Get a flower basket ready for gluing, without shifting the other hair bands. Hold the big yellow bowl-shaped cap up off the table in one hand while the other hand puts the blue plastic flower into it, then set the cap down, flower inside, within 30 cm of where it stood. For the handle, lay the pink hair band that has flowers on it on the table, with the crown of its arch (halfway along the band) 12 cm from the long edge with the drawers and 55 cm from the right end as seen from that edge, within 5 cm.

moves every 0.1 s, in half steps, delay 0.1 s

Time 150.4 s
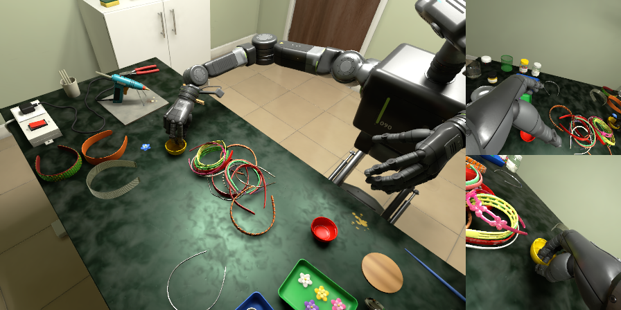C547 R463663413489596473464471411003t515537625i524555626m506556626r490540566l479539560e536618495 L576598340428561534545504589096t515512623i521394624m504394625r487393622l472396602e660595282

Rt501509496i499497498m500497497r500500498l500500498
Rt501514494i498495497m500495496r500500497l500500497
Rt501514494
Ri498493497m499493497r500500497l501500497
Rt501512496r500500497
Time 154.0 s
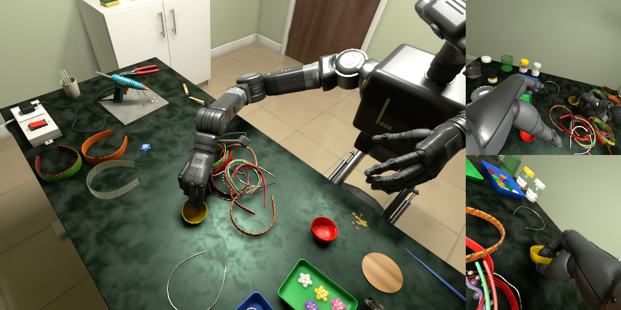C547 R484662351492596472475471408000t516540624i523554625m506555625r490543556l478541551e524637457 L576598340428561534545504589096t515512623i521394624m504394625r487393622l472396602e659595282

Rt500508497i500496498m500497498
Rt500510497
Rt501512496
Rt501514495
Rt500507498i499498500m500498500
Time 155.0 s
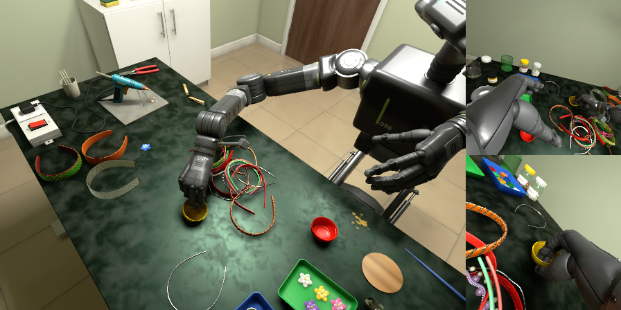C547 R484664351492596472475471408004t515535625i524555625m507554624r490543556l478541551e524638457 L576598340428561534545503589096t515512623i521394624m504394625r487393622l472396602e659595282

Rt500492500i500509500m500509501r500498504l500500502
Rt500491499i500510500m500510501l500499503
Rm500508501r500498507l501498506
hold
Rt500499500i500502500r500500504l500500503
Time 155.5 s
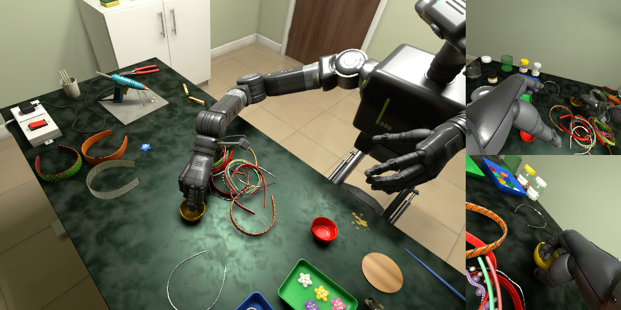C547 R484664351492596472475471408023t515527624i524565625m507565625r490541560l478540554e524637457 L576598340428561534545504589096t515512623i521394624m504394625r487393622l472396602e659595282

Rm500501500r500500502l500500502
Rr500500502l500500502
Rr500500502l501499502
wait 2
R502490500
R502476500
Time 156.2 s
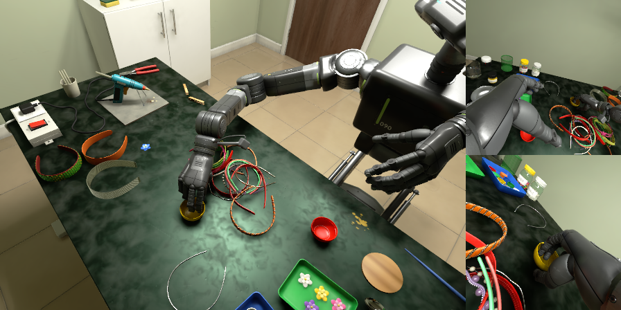C547 R484663351492596472475471408026t515526624i524567625m507567625r490541566l479539559e524637457 L576598340428561534545504589096t515512623i521394624m504394625r487393622l472396602e659595282

R504460503502500498500
R505448505507500497500
R504446509511500496500
R505454513515500497500
R505468515515498497500
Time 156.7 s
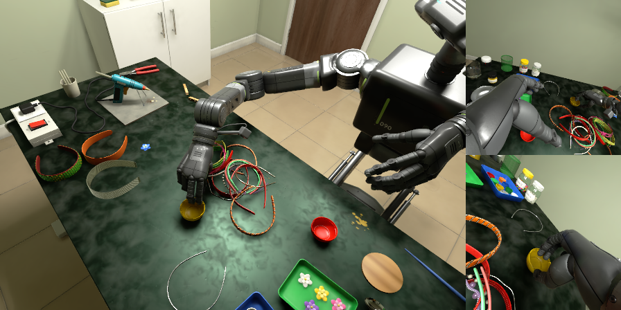C547 R485654352494597477474476406026t515526624i524567625m507567625r490541566l479539559e522633456 L576598340428561534545504589096t515512623i521394624m504394625r487393622l472396602e659595282

R505476513515500497500
R504484509511500496500
hold
hold
hold
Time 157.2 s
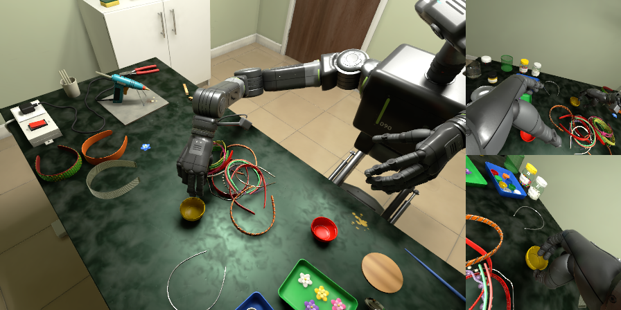C547 R485650355497599486474485404026t515526624i524567625m507567625r490541566l479539559e520629454 L576598340428561534545504589096t515512623i521394624m504394625r487393622l472396602e659595282

hold
Li501500500r500508501l500501501
Li502500500m501500500r500538496l502520507
Lm502500500r502563471l505552498
Li502500500r502555450l507563472
Lr502529451l505543452
Lr501506471l503516462
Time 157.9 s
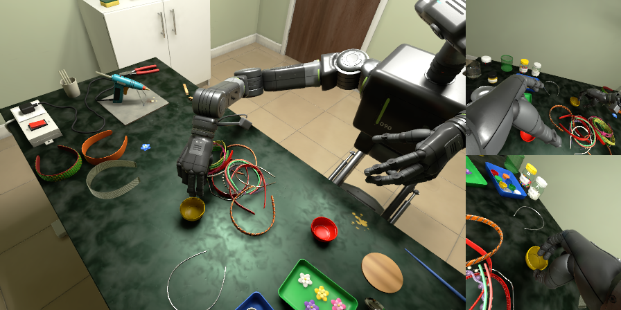C547 R485650355497599486474485404026t515526624i524567625m507567625r490541566l479539559e520629454 L576598340428561534545504589096t515512623i523395624m506394625r489459585l478456591e659595282

Ll500499482
Lr501499497l500499495
Rt500499501i500502501m500499500 Ll500499497
Rt500491502i499511503m499493496
Rt500478502i497525502m498481478
Rt500468499i495531499m499477459 Ll500500499
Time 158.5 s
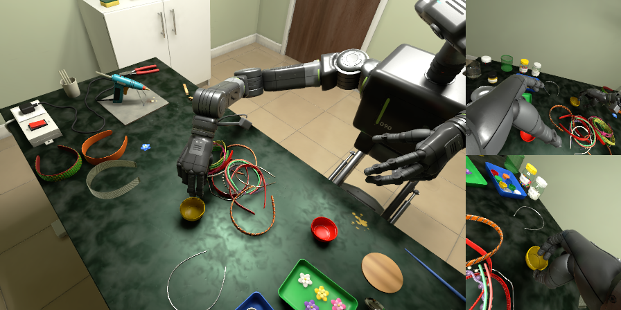C547 R485650355497599486474485404032t515522626i524574627m506563623r490541566l479539559e520629454 L576598340428561534545504589096t515512623i524395624m506394625r490459567l478461560e659595282

Rt500470497i492527496m502486458
Rm502496472
Rm500500488
hold
hold
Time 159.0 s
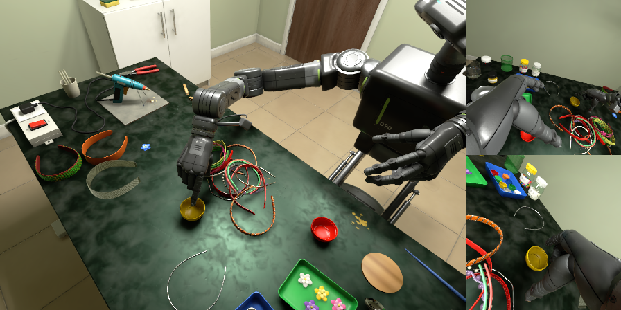C547 R485650355497599486474485404070t515489623i515604624m507544576r490541566l479539559e520629454 L576598340428561534545504589096t515512623i524395624m506394625r491459567l478461560e659595282

R491496514500504502500t500505501i500494501m500500499 L480510500498502500500t500495501i500507501m500505500
R478494528500508502500t500510501i500489501 L455522501498504498500
R465494542498512502500t500513501i500488501 L432536502499506494500t500496501m500505500
R459494549498516502500t500512499i500493499 L420540504497506493500t500497501m500501500r500500499
R453492558498518502500t500511493i500492491e506486540 L410546502495506493500t500492501i500502500m500503500l501500499
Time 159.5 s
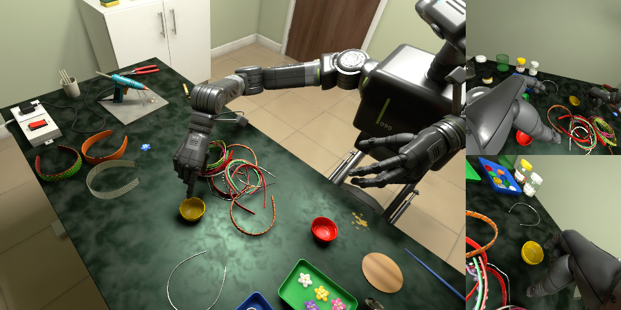C547 R481649360495599485470484406055t515497624i515592626m506544574r490541566l479539559e521629457 L568602340430562535547503588092t515508624i524402625m506399625r490459567l478461560e654598283

R448488563498520502500t500512485i500490485 L403548503495508493500t500497500i499500500l501500500
R445488566498520502500t501511484i501489483 L403548503497508493500t500497500i500502500e445522521
R445492566498520502500t500504491i500497492 L402550500497508493500t500503499i500499500e442522525
R444490566497520504500t500504494i500497495 L402548500497506495500e441520529
R444492566497522504500t500502499i500500501 L400550502497506495500
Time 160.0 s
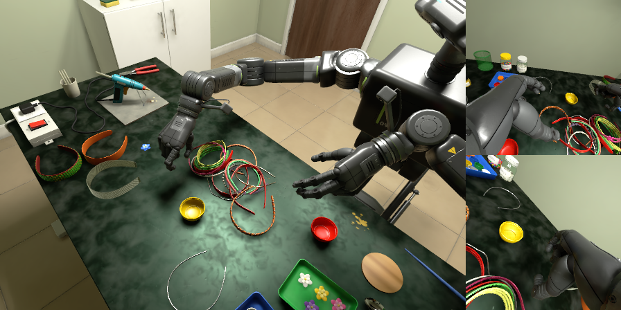C547 R468648375491598484455482413031t516515609i516578609m506544574r490541566l479539559e523626467 L544615341437568537553503585085t515503625i524403625m506401625r491459566l479461559e639604288

R444488566497522504500t500502498i500499498 L400548502495508495500
R445490566498520502500t500502500i500499499 L402548500495508493500
R446496564498520502500t500504499i501496497m500500498r500500498l500501499 L404548501497508493500
R448502565498520502500t500501499i500500499m500499500r500499500l500501500 L402550502497506493500e437512550
R451510561497518504500i500500501l500500501 L402550502497506495500e435510556
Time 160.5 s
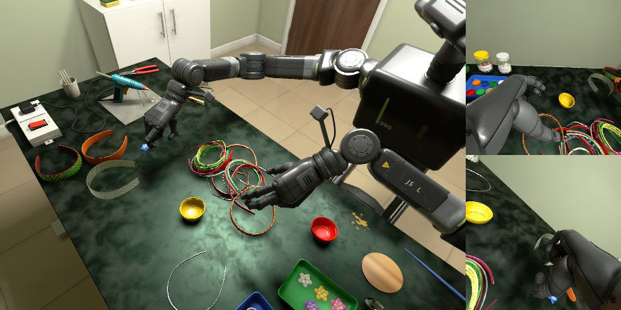C547 R453646392487598484440479422027t516518607i516576607m506544574r490541565l479539559e525624474 L519628341444573539559502581088t515505624i524402625m506401625r491459566l479461560e624609297

R454516554497514504500t500498500i500501501m500500501 L406548501495506495500
R462522545498512502500r500500501 L414548501497506495500e442508566
R467526540498510502500 L424546501497506495500e445496566
R474524536500508502500 L436540501498504498500e454496562
R480522529500506502500 L447532499498504498500
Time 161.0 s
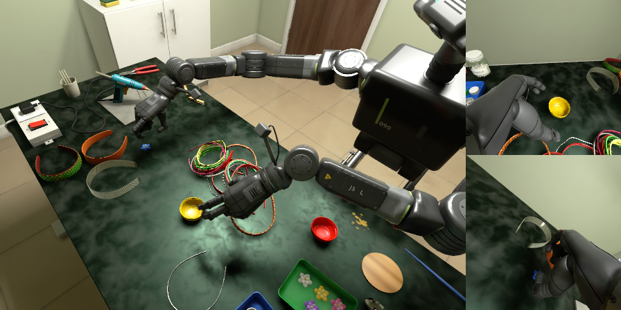C547 R440652406483597483431476431027t516517606i516576608m506544574r490540566l479539560e526624477 L494643342452578540564500577088t515505624i524402625m506401625r491459566l479461560e608610315

R483518521500504500500 L459526500
R489514516500504500500 L469520500
R494506509 L484510501498500500500
hold
L504496501
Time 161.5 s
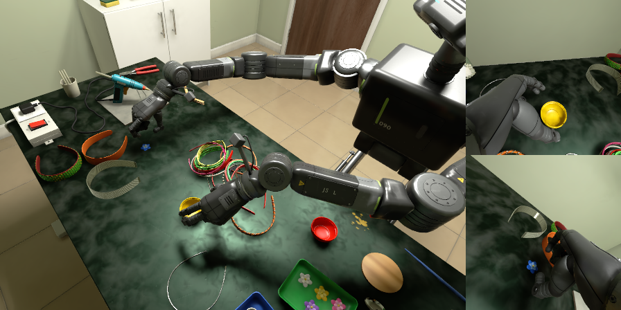C547 R437657410483597484429476434027t516517607i516576608m506544574r490540566l479539560e526625477 L486649342454579541566500575088t515505624i524402625m506401625r491459566l479461560e603612323

hold
L504498499
hold
hold
L506494499
hold
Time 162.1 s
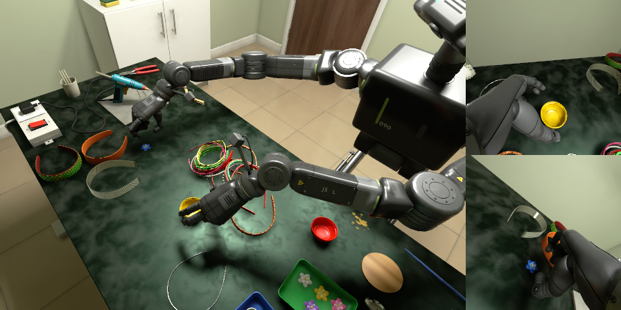C547 R437656410483597484429476434027t516517607i516576608m506544574r490540566l479539560e526625477 L486649342454579540566500575088t515505624i524402625m506401625r491459566l479461560e603612323

hold
hold
R498506498505500495500 L497508505
R495516495510500490500 L490522508
R489526492516500483500 L485534511
R489528492518502481500 L483536511
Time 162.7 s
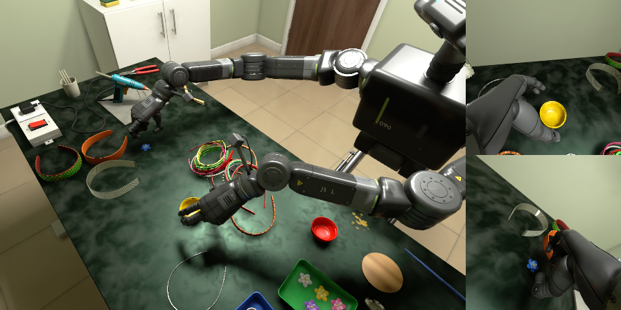C547 R436658410486598486428481433027t516517607i516576608m506544574r490540566l479539560e525626474 L485650342454579540566500575088t515505624i524402625m506401625r491459566l479461560e602613325

R492530490518502483500 L488534510
R493532493515500487500 L492534509
R496534497510500490500 L496530507
R500530498 L499526506
R502522500 L501518504
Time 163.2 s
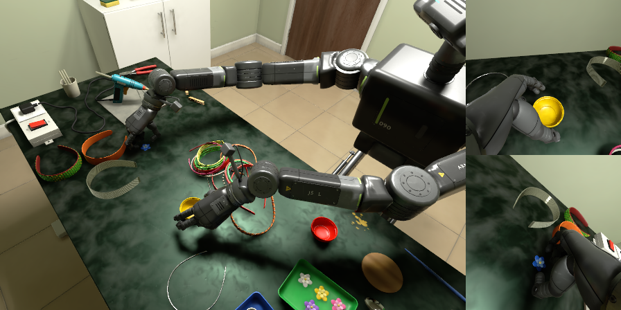C547 R434667408500600499427499432027t516517607i516576608m506544574r490540566l479539560e520625459 L481660344454579540566500575088t515505624i524402625m506401625r491459566l479461560e599618332

R504516501 L502512502
R504508501 L504506503
hold
hold
hold
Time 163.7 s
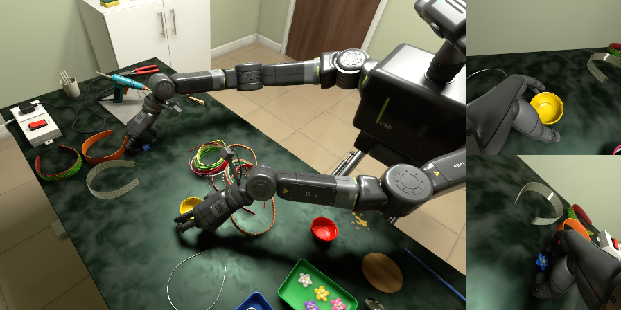C547 R433670408500600500426500432027t516518606i516576607m506544574r490540566l479539560e521626458 L481663345454579540566500575088t515505624i524402625m506401625r491459566l479461560e598620335

hold
Ri499501501
Rt501502500i500498501
R504504501t502508500i501492501
R504502501t501506500i500499500l500500499
Rt500503500i500497500m500500498r500500498l500500498
R506500501t500502499i500498499m500500497r500500497l501500497
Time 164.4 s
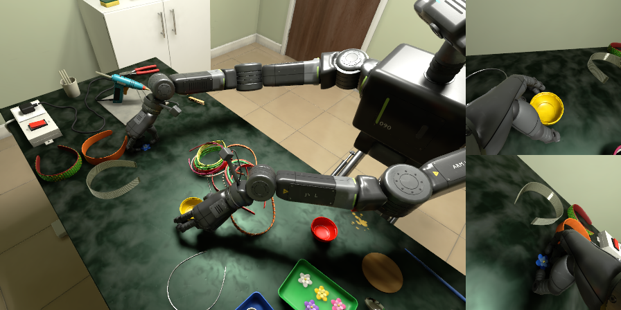C547 R433670408500600500426500432020t517523606i517572607m506544574r490540566l479539560e521626458 L481663345454579540566500575088t515505624i524402625m506401625r491459566l479461560e598620335

Rm500500497
Rm500500497r500500497l501501497
Rt500502500i500497500m500500497r500500497
Rm500500497l500500498
Rt500502500m500500497r500500497l500500498
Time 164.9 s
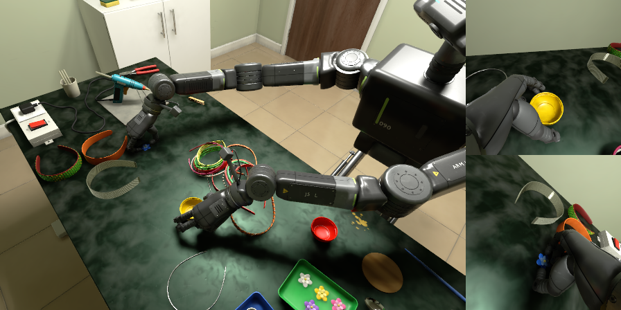C547 R434670408500600500426500432016t517525605i517569606m506544569r490540562l479540556e521626459 L481663345454579540566500575088t515505624i524402625m506401625r491459566l479461560e598620335

Rt500503500i500498500m500500497l500500498
Rm500500497r500501498l500501498
Ri500497500
Rm500501498l500501499
Rt501503500r499501499l500501499
Ri501496500
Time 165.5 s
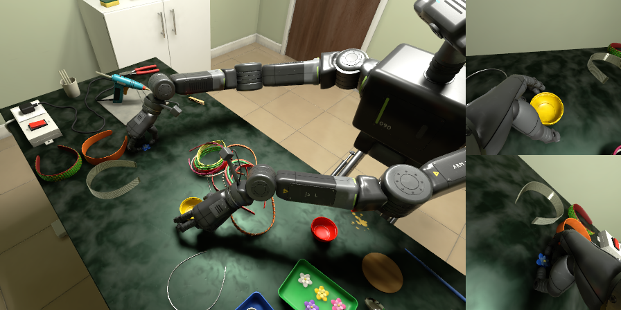C547 R434670408500600500426500432015t517526606i517568607m506545564r490541559l478541553e521626459 L481663345454579540566500575088t515505624i524402625m506401625r491459566l479461560e598620335

hold
Rr500501499
R504494499 Lt500493500i500505500m500506500
R504484499 Lt500487500i500511500m500511500
R504468501t500504499 Lt500487500i500512500m500512500
R502450500t500504499i500497499 Lt500488500i500511500m501512500
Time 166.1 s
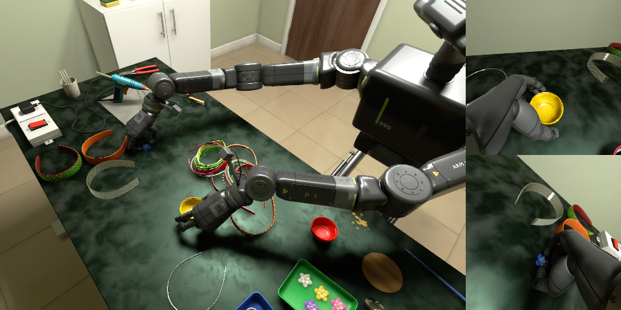C547 R434669408500600500426500432013t517527606i518566607m506545564r490542557l478541552e521626459 L481663345454579540566500575072t515496624i524409626m506409625r491459566l479461560e598620335

R504430499 Lt500489500i500512500m501512500
R507418495 Lt500496500i500501500m500501500
R518416483496500497500i500496499 Lt500491500i500502500m500500499r499500498l500500498
R532422462493500493500 Lt501486499i499504500m500501499r500500497
R549438439488498489500 Lm500504499l500500497
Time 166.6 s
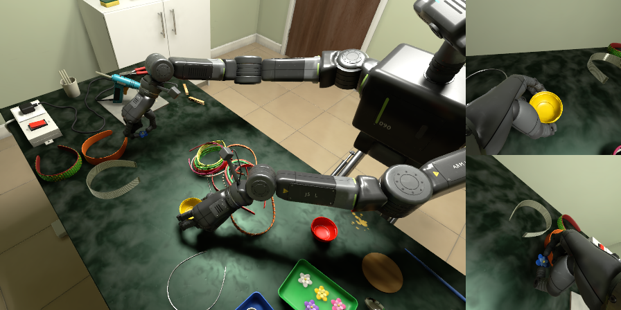C547 R435652406501600499426500432013t517528607i517566608m506545564r490542557l478541552e519620459 L481663345454579540566500575058t515489624i524415625m506416625r490459565l479461559e599620335

R560458425484498487500 Lt501487499i499509500m500507500r500500497
R567476422485500485500 L504490501i499510499m500507499r500500497l501499498
R568482420485500485500e500508490 L504476501l501499498
R568482418485500485500e499508487 L508460500r500500497l501499498
R568480418483500484500e499510484 L513448499500504500500t502487499i499508500m500504500l500500498
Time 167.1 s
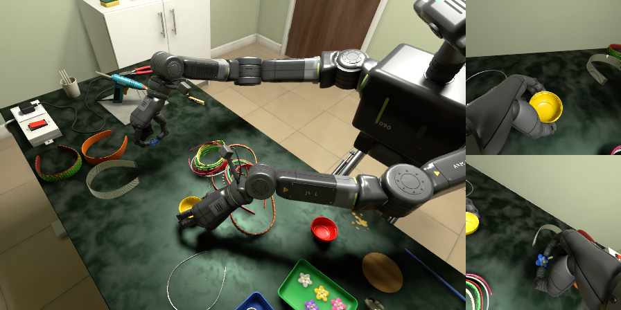C547 R452643385514598485427500432013t517527607i517566608m506545564r490542557l478541552e519621457 L481660345454579540566500575056t515488624i524416625m506418625r490460560l479460555e599618333

R568480416483500484500 L517444497500508500500
R566478420482500486500 L521446498502512500500r500499497l500500498e511472468
R567484422485500485500 L525456499502512500500
R568486420485500485500 L523466499500512500500
R563488423485500485500 L518474500500508500500r499499499l500499499
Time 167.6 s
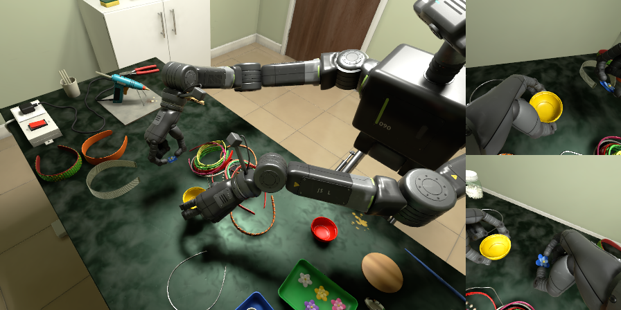C547 R467639366525593473427500432013t517527607i517566608m506545564r490542557l478541552e519624453 L485649345457579544571500570056t516488625i524416625m506418625r491459557l479460552e601613326

R559494433487500483500 L512488500500504500500
R553504442490500481500 L506494501
R547514452491500484500 Lt501487499r500499499l500499499
R539522461493500486500
R528526471496500491500e504514491
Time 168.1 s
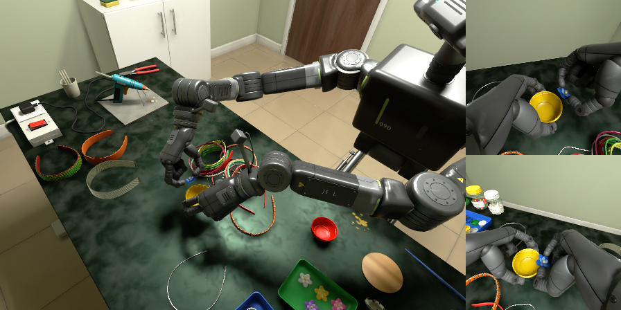C547 R481640351538585464427504432013t517527607i517566608m506545564r490542557l478541552e519628446 L486647345458579545573500568056t516488625i524416625m506418625r490458556l478458551e603612323

R520526482
R512522490
R507516495
hold
Rt500504499i501495498
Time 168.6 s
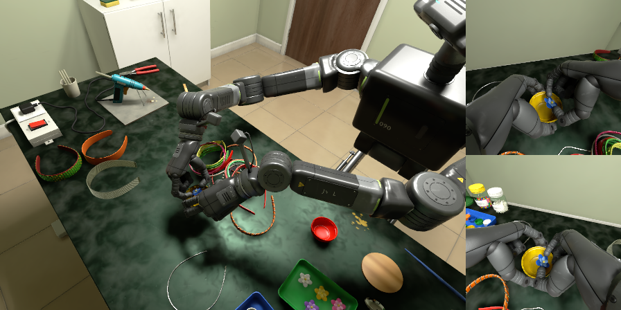C547 R484646347540584463427505432013t517527607i517566608m506545564r490542557l478541552e520631445 L486647345458579545573500568056t516488625i523416625m506418625r490457556l478458551e603612323

hold
hold
hold
Ri501496498m500500501
Rr500500501
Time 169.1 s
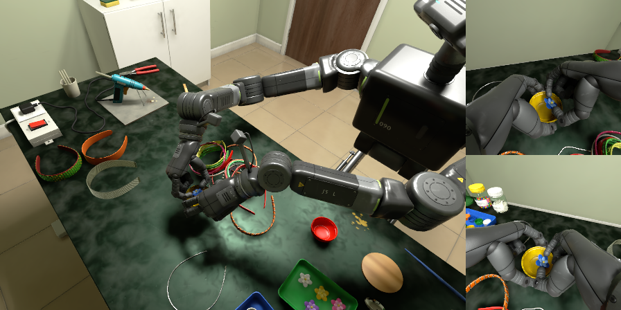C547 R484646347540584463427505432013t517527607i518566608m506545564r490542557l478541552e520631445 L486647345458579545573500568056t516488625i523416626m506418625r490457556l478458551e603612323

Rl500499501 L504494501
Rm500499501
hold
hold
Rt500502499i500498499
Rt501500500i500499500m500501499
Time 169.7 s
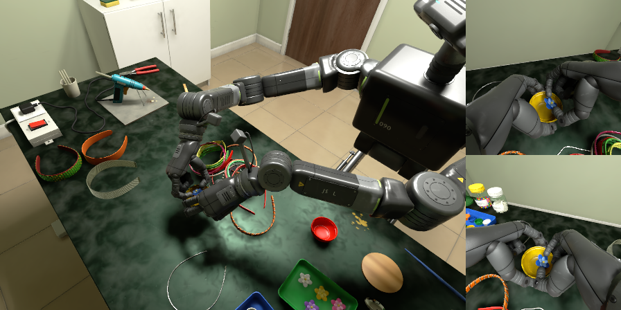C547 R484646347540584463427505432012t517527607i518566607m506544566r490542558l478540553e520631445 L486647345458579545573500568056t516488625i523416626m506418625r490457556l478458551e602612323

Rt500499500i500501500 Lt500487498
Rt500498500i500502500
Rt499497500i500503500
Rt499497500i499504500
Rt499494500i498509501m500499504r500500502l500500502
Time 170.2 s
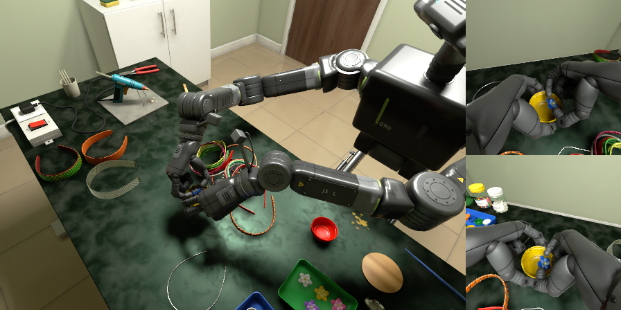C547 R484646347540584463427505432016t517525607i518567607m506545565r490542558l478540553e520631445 L486647345458579545573500568056t515488624i523416626m506418625r490457556l478458551e602612323

Ri498510501m500499506l501498503
Rt500495499i498509501m500500506l501498503
Ri499508501m500500505r500500502l501499503 L504496501
Rt500498499i499507501m500500504
Rt499500500r500500502
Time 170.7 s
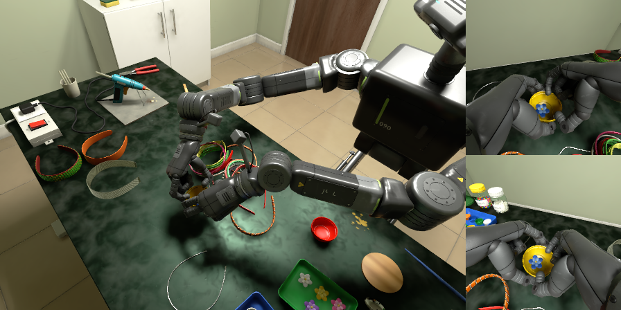C547 R484646347540584463427505432025t516519606i517574607m506544571r490542561l479539556e520632445 L486647345458579545573500568056t515487624i523415626m506417625r490457556l478458551e602612323

R500496500t500501500r500500502l500500502
Rr500500502
R500494500t500501500i499500501r500498503 Lm500506499
Rl500500501
R495488505r500499501
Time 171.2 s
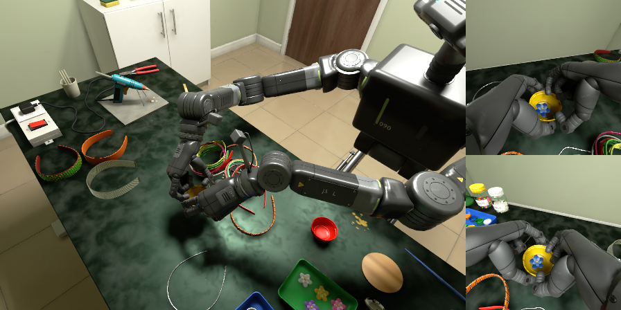C547 R484646347540584463427505432024t516519606i517574607m506544574r490541564l479539559e520631445 L486647345458579545573500568056t515486624i523414626m506417625r490457556l478458551e602612323

R489480514i499502501r500500501
R480468527499500504500
R473458541498502508500
R475458554499502516500 L500504500500498500500
R476462568499502524500i500499499 L494516501500494500500
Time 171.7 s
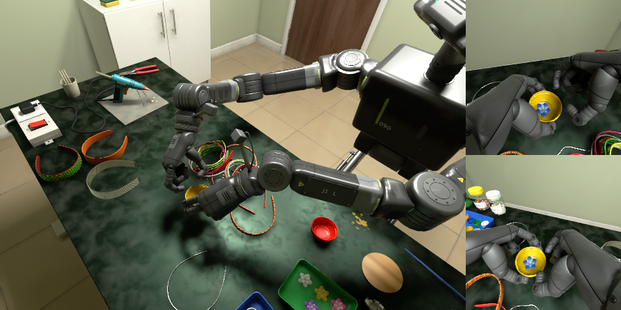C547 R479640353537585463426503432024t516520606i516575608m506544574r490540566l478539560e520628450 L486647345458579545573500568055t515487624i524415626m506418625r490458556l478458551e602612323

R479470573500502531500 L487530503500490500500
R483476572499502533500i500499500 L485538503500488502500
R486478567499502533500 L485542501500488502500
R487480563500502531500 L490540500500490500500
R489482553499502526500 L494536501500494500500
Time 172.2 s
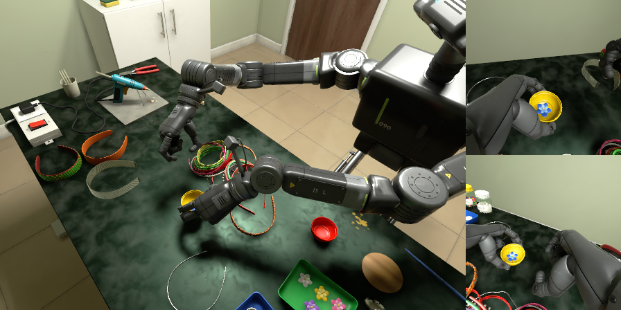C547 R473634370513591462427483434024t516520606i516574608m506544574r490540566l478539560e523626467 L482656345454579541567500574055t515487624i524415626m506418625r490457556l478458551e599617331

R491486545499502522500 L500530500
R495488536498502518500 L502524500
R496488530499502514500 L504518499
R498490520500500510500 L504510501
R500494510 L504504501
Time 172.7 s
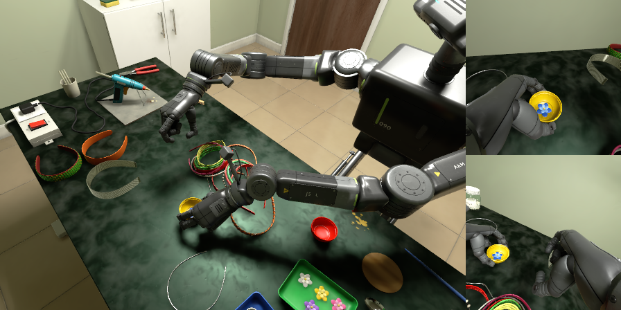C547 R470631380497592461430470435024t516520606i516574608m506544574r490540566l478539560e526624477 L481663345454579541566500575056t515487624i524415626m506418625r490457556l478458551e599620334

hold
hold
hold
Rt501499501i500501502 Lt502488499
Rt501495509i498508510
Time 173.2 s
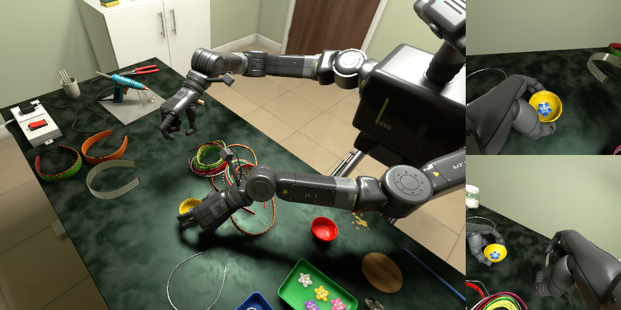C547 R470631381496592461431469435024t516520606i516574608m506544574r490540566l478539560e526624478 L481663345454579541566500575055t515487624i524415626m506418625r490457556l478458551e599620334

Rt502486516i498519516
Rt497477516i499525513
Rt497474508i501519506
Rt500481501
Rt500491499
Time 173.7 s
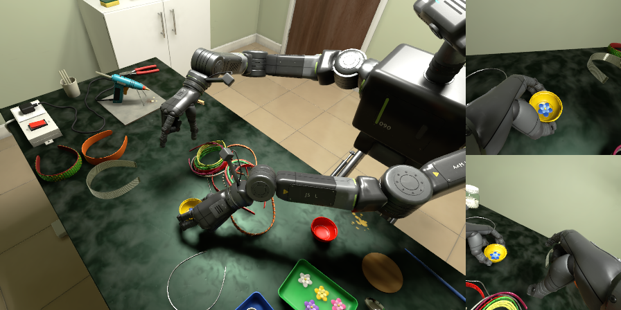C547 R470631381496592461430469435064t515494624i515602624m506544574r490540566l478539560e526624478 L481664345454579541566500575056t516487624i524415626m506418625r490457556l478458551e599620334

Ri500503500
Rt499499500i500503499
Rt500507501i500495501 Lt500490500i499507500m500503500
R510496502506502501500t500511501i500486501 Lt500496500i500503500m500501500
R519496506512504502500t500512501i500483501 Lt500501500i500499500m500499500
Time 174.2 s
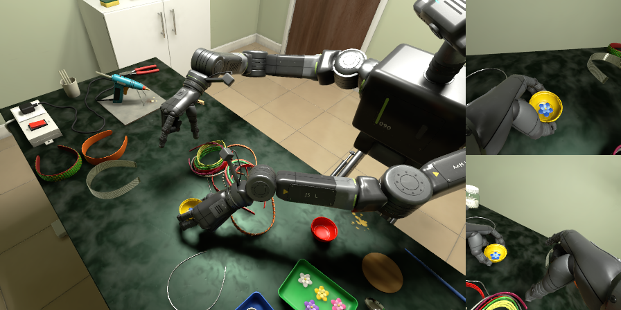C547 R470631381496592461430469435066t515492624i515601625m506544574r490540566l478539560e526624478 L481663345454579541566500575056t515488624i524415626m506418625r490457556l478458551e599620334

R529494510518506504500t500512500i500486500 Lm500499500
R532496513522506504500t500512500i500487500 Lt500501500i500498500m500498500
R538498514524506503500t500513500i500487500 Lt500502500i500498500m500497500
R540498514526506503500t500513500i500487500 Lt500506500i500495500m500494500r500500501l500500501
R544500515530508504500t500512500i500490500 Lt500511500i500490500m500490500r500500503l500502504
